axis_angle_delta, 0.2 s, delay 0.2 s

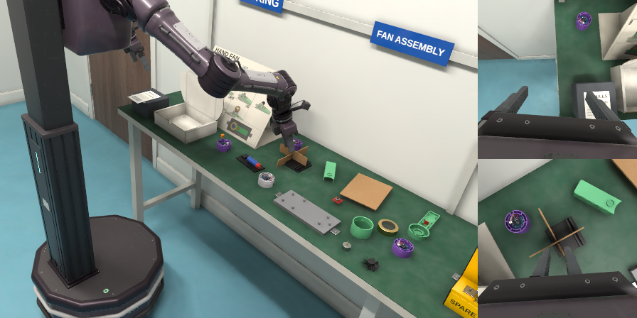R 541 -465 71, 31 -15 -94, -42 -91 0, 26. L 407 278 170, 37 -5 -93, -14 -99 0, 110. Base. Camera -559 -1226 829, 63 57 -53, 71 -70 9

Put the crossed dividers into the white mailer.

right position: -0.6 -0.6 -0.1; rotation: 0.02 -0.01 1.00 16.2
left position: 0.0 0.0 0.0
base: 0.0 0.0 0.0
